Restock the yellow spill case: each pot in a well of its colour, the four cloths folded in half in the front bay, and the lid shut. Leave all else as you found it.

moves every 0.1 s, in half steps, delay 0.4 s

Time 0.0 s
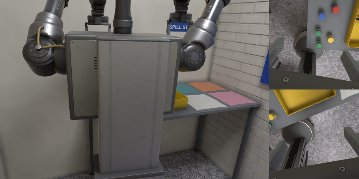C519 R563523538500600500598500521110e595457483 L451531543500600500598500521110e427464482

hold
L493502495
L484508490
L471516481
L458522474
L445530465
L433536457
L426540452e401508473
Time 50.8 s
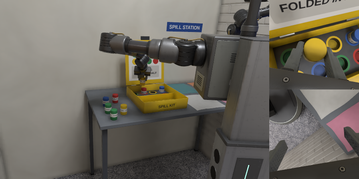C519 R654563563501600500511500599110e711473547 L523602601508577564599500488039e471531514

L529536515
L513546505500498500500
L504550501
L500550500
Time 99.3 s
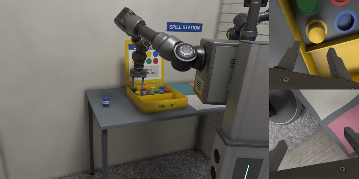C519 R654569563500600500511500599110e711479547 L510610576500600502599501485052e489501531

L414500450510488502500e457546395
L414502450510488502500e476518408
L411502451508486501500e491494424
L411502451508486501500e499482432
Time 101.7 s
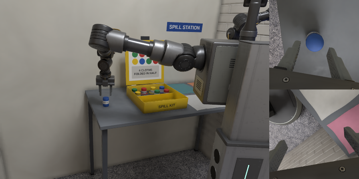C519 R654569563500600500511500599110e711479547 L460616550498598521600500510052e466522479

Le498522495
Le498522495
hold
Le498520499
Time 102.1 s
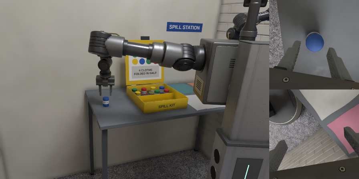C519 R654569563500600500511500599110e711479547 L460616550498598521600500510052e465528478

hold
Le498520499
Le498520499
Le498520499
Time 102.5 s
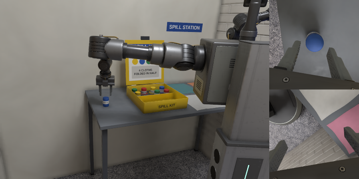C519 R654569563500600500511500599110e711479547 L460616550498598521600500510052e465532477

Le498516499
Re499502502 Le500518500
hold
Le501516503
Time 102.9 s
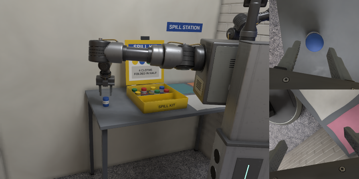C519 R654569563500600500511500599110e711479547 L460616550498598521600500510052e464536476

hold
hold
hold
hold
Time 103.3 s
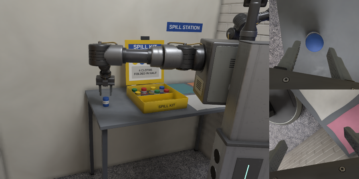C519 R654569563500600500511500599110e711479547 L460616550498598521600500510052e464539476

L501510503504500501500
L500522506510500502500
L499534508515500501500
L497536508515500501500
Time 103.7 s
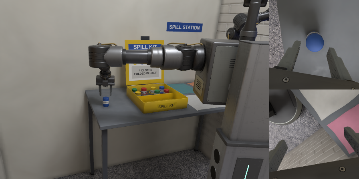C519 R654569563500600500511500599110e711479547 L460616550498598521600500510052e464541476

L498532506515500501500
L500526506512500502500
L501516504
hold
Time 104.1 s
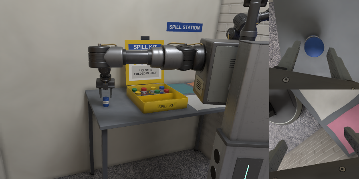C519 R654569563500600500511500599110e711479547 L460621551497596527600500510052e465541474

hold
hold
hold
hold
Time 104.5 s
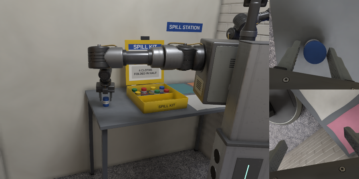C519 R654569563500600500511500599110e711479547 L460626552496594533600501510052e465542471

L501498498
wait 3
L500500500500500500497
hold
hold
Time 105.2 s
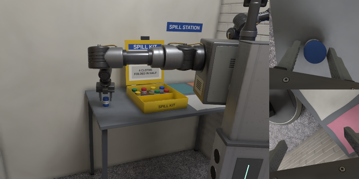C519 R654569563500600500511500599110e711479547 L460626552496594534600501510052e465542470

L500500500500500500497
hold
L502500501500500500497
hold
L500498500500500500497
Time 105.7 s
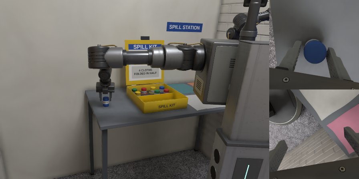C519 R654569563500600500511500599110e711479547 L460626552496594534600501510046e465542470

hold
L500500500502500501497
hold
L501500498500500500497
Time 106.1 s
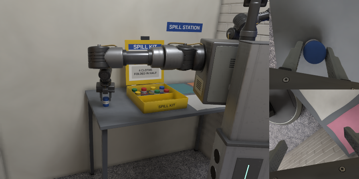C519 R654569563500600500511500599110e711479547 L460626552496594534600501510040e465542471

hold
L500500500500500500497
hold
hold
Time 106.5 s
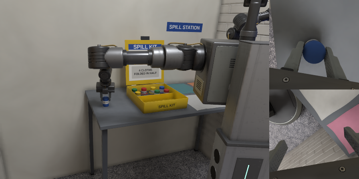C519 R654569563500600500511500599110e711479547 L460626552496594534600501510039e465542470

L501486503
L502472505e501506496
L508460513501500498500
L516452521
L529448536
L542450549
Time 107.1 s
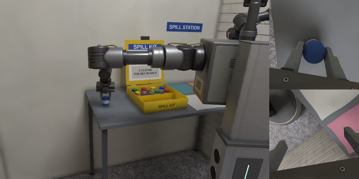C519 R654569563500600500511500599110e711479547 L460625552496594534600501510039e465542470

L551450559
L555452560
L562458559500502500500
L570466553500504500500
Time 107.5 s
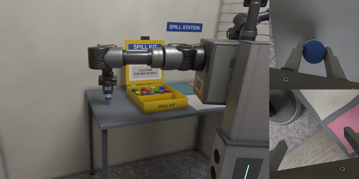C519 R654569562501600500511500599110e711479547 L465614558497594535600500510039e465542472

L584478545500508500500
L595488538500510500500
L600496534500512500500
L603498533500512500500e517484572
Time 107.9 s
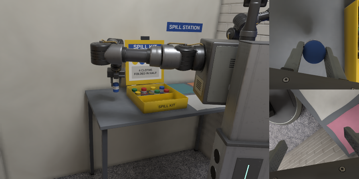C519 R654569563501600500511500599110e711479547 L477605570497594534600500509039e464539486

L603500533500514500500
L601498532500514500500
L600500530498512499500
L598500529501512498500e535474579
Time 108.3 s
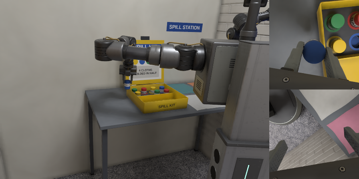C519 R654569563501600500511500599110e711479547 L497603578499594535600500502039e466537500

L582508525501512498500
L563516521500510500500
L541532511
L521542506
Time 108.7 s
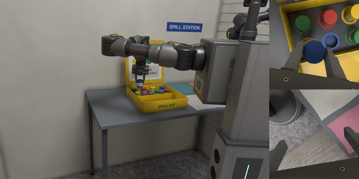C519 R654569563501600500511500599110e711479547 L518603584502594534600501493039e472534518

L508550503
L500550500
L498544499
L501534498
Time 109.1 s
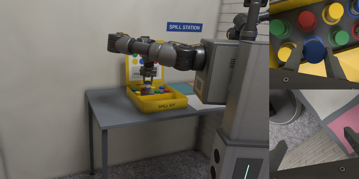C519 R654569563500600500511500599110e711479547 L529607587504594534599501487039e478532530

L501518498
hold
hold
L500498500
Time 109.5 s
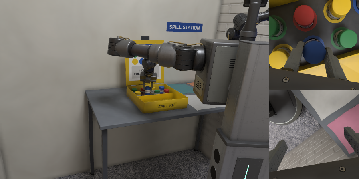C519 R654569563500600500511500599110e711479547 L530618588504594534599501487039e479537531

hold
L502504501
L502510501
L502516501
L500518500
L501518498e501500503
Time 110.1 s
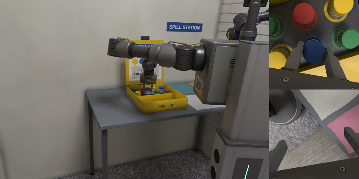C519 R654569563500600500511500599110e711479547 L530619588504594534599500487039e479538531

L501514498e499500502
L500508500
hold
hold
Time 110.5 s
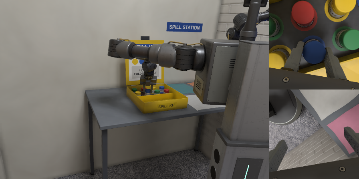C519 R654569563500600500511500599110e711479547 L531622588504594534599500487039e479540532

hold
L502498501500500500513
hold
hold
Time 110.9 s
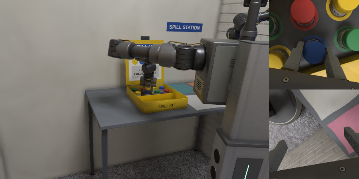C519 R654569563500600500511500599110e711479547 L530625588504594534599500487039e480540532

hold
hold
hold
L501494498
L501482498
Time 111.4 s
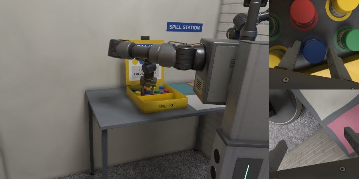C519 R654569563500600500511500599110e711479547 L531624588504594534599500487052e480540532

L500466500
L500450500
L503442492499504502500
L505440485497512501500
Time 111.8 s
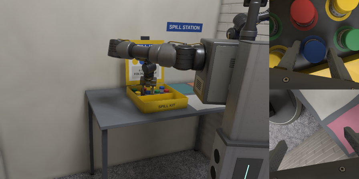C519 R654569563500600500511500599110e711479547 L531624588504594534599500487052e480540532

L511446476493520502500
L513452469491526501500e499464491
L513458469491528501500e496462488
L512464472493524502500e499468491
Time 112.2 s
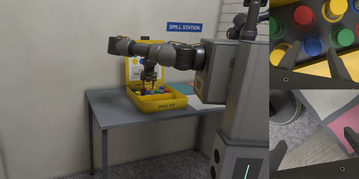C519 R654569563500600500511500599110e711479547 L531613587504594534599501485052e479536531

L510472478493520502500e501476496
L508480484496514501500e501480496
L504488489497508501500
hold
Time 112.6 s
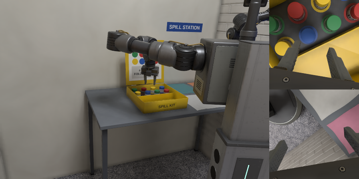C519 R654569563500600500511500599110e711479547 L533603581509596528595500467052e478529528

L501500498498502499500
L500500500
L500500500500500500500
L501500503 B500500501
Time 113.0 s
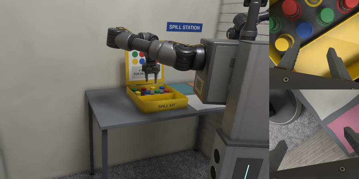C519 R654569563500600500511500599110e711479547 L535600577510596524591500459052e478525527

B500500502
R497500501 L503500503500502500500 B500500505
R493500502500498500500 L505500504 B500500508
R491500501 L507500505 B500500510
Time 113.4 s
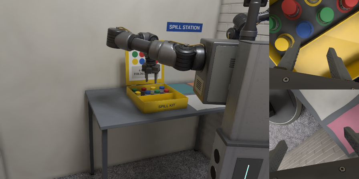C519 R654569563500600500511500599110e711479547 L535600577511597524591500459052e478525527

R491498501500498500500 L510500508500502500500 B500500512
R493500502500498500500 L515498512500504500500 B500500514
R493500502500496500500 L519498513500504500500 B500500517
R493500502 L520500516500504500500 B500500518
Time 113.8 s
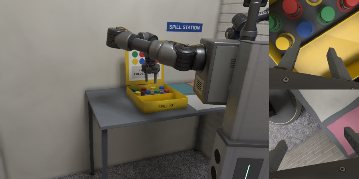C519 R651569563500600500509500600110e710479548 L534600577510597524591500459052e478525526

R493500502 L523500519500506500500 B500500520
R494500500 L529500521500508500500 B500500521
R496500501500498500500 L530500524500508500500 B500500522
R496500501 L531500526500508500500 B500500523
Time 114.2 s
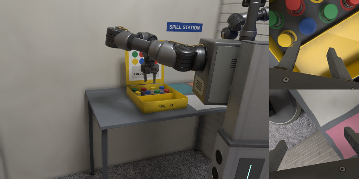C519 R645569565501600500502500600110e704479552 L532600575510597524592500461052e477524524

L533498527500508500500 B500500524
R496500499 L535498527500508500500 B500500525
L537500528503508499500e526490535 B500500524
R498498499 L536500530503510499500 B500500524
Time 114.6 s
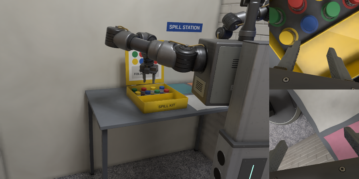C519 R638569566501600500495500600110e697479557 L530600574510597524592500462052e477523521

L538498531500510500500 B500500524
L538500531500510500500 B500500524
R502500501 L536500530500510500500 B500500522
R504500501 L534500529500508500500 B500500521
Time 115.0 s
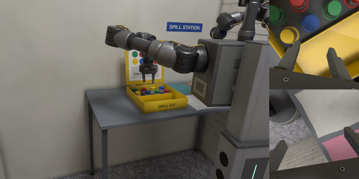C519 R629569567501600500488500599110e690479562 L530600573510597524593500463052e478522518

R504500499 L535500527500508500500 B500500520
R504500499 L535500526500508500500 B500500519
R504500499 L532498524500508500500 B500500517
R506500500500502500500 L528500523500508500500 B500500514
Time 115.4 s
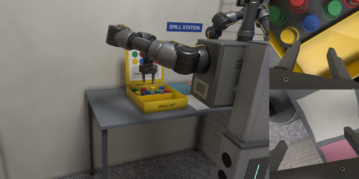C519 R622569567501600500481500598110e683479566 L530600574510597524593500462052e480521516

R508500501 L526500522500506500500 B500500513
R508500501500502500500 L523500519500506500500 B500500510
R508500501500502500500 L520498516 B500500508
R508500501500502500500 L519500513502504501500 B500500505
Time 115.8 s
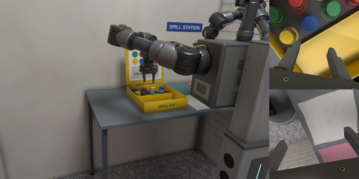C519 R618569567501600500477500597110e678479569 L530600574510597524593500462052e482521515

R508500501500502500500 L513500511502504501500 B500500503
R509500499500502500500 L510500508e508492507
R509500499500502500500 L508498507500502500500
R506500500500502500500 L507498505
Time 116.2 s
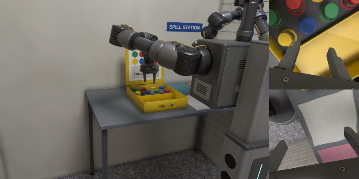C519 R616569567501600500475500597110e676479571 L532600575510597524592500461052e484521516

L504500501
L502500501
hold
hold
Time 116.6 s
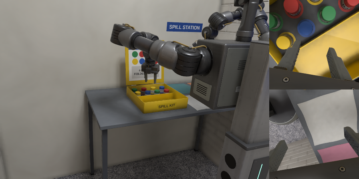C519 R618569567501600500476500597110e677479572 L534600577510597524591500460052e485520517

hold
R507506505500500500460 L513500500499504502497
R513512511500498500460 L527502501497508501500
R521520518500498500460 L546502502497514503500
R530528524500498500460 L561502503496518505497
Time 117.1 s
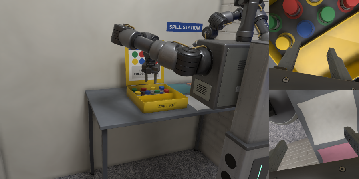C519 R618569567501600500477500597110e677479572 L534600577510597524591500459052e486520518

R536536530500496500464 L577504504494524506496
R541542534500496500500 L590504505494528506500
R543544539500496500500 L598504506493530508500e578486560
R547546540500496500500 L600504504493530508500e587486559
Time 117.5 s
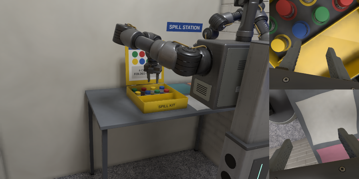C519 R620571569501600500476500597081e679481573 L539600577510597522589501454049e489519521

R547546540501494503500 L600504504493530508500e593488555
R546546538 L599506504492530505500
R546546538500496500500 L600504504492532505500e603484544
R545546540501496498500 L600504504493532508500e612472536
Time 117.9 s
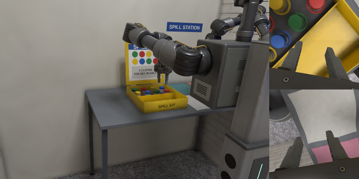C519 R628580576501600500473501596045e686487577 L557601578509598516579503438045e503518532

R545548540502494501500 L598504506493532508500e612480530
R544548537 L597506503493530508500e610494525
R538548531500496500500 L586512503494530506500e601506520
R530550528500496500500 L573522503494528506500e593512514
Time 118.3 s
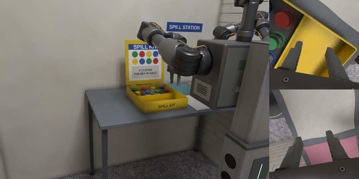C519 R638589584500600499470501595045e695495581 L578602578507599508563502422045e523515543

R524556521 L552534504497518503500e571520511
R517558517 L535542502499508502500e543530509
R510562508e507558517 L519554500500504500500e522544510
R505564504 L509560499e511550510
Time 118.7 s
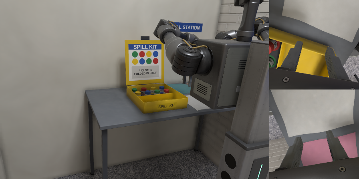C519 R647600591500600500467500594045e702503583 L598603579502600502543501410045e547513548

R501568503 L502566501e507552509
R499566502 L500566500e504552508
R500564500e491552512 L500564500e504548506
R499558497500498500500e503562510 L500560500
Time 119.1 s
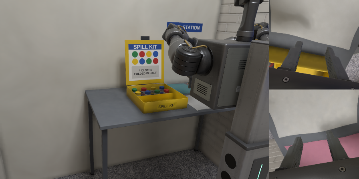C519 R651612595500600500466500594045e704512586 L607612579500600500535500406045e558519550

R500548500 L500548500
R500534500 L500534500
R500518500 L499516497
L499504497
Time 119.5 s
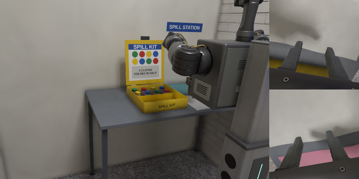C519 R652626595500600500466500594045e703523589 L607626579500600500535500406045e559530552

hold
hold
R500502500 L500504500
R500506500 L500508500
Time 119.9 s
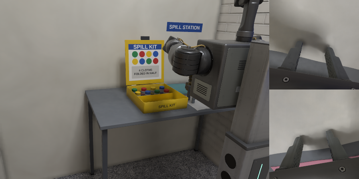C519 R652634595500600499465501594045e703531590 L607634579500600500535500406045e560536552

R498510499 L500512500
R498510499502500501500 L500510500
L500506500
hold
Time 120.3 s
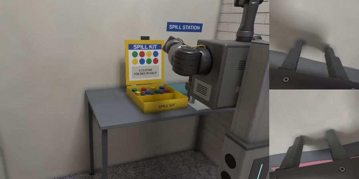C519 R652634595500600500465500594045e703531590 L607634579500600500535500406045e560536552

hold
R500502500500500500497 L500504500500500500497
hold
L499504502500500500497
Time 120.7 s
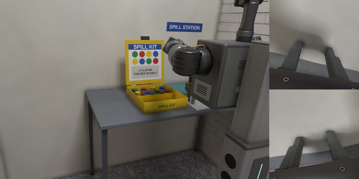C519 R652635595500600500465500594045e702533590 L607635579500600500535500406045e560537552

R499502502500500500497
L499504502500500500497
R499502502500500500497
L500504500500500500497
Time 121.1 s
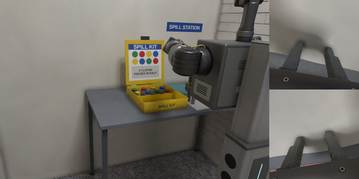C519 R652635595500600500465500594042e702533590 L607635579500600500535500406040e560537552

R499502502500500500497
L500504500500500500497
R499502502500500500497
L500504500500500500497
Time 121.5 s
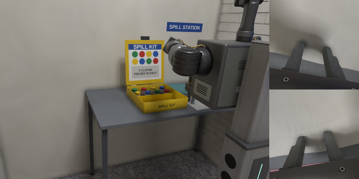C519 R652635595500600500465500594037e702533590 L607635579500600500535500406037e561537552

R500502500500500500497
L500504500500500500497
R499502502500500500497
L497504501500500500497
